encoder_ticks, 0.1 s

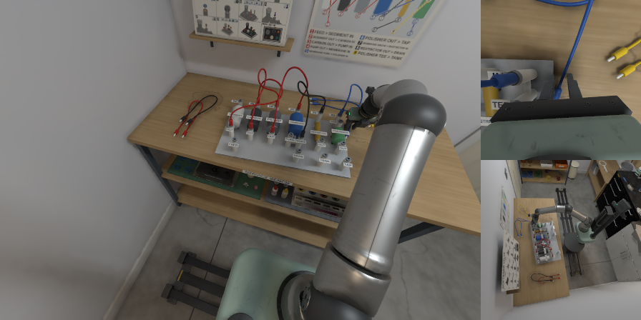R joints 6 51 -8 69 20 43 -34, 755 -98 829, 34 7 -94, 21 -98 0, 24. Torso joints 420. Base. Camera 2 174 1423, 56 19 -80, 32 -95 0
2115,2625,1962,2833,2270,2537,1662,24,420,0,0,2048

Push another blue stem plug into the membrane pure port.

2115,2627,1962,2834,2270,2535,1661,24,420,0,0,2048
